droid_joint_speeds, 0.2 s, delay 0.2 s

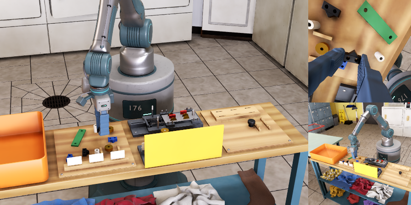R joints 17 30 106 -3 47 -118, 518 -160 854, -7 -1 -100, -97 -21 7, 31. Torso joints 93. Base. Camera 1927 -116 1725, -87 9 -48, 10 99 0

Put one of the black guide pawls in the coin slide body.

[-0.44, -0.18, 0.20, 0.17, 0.02, 1.61, 0.72, 0.000, 0.000, 0.000, 0.00]
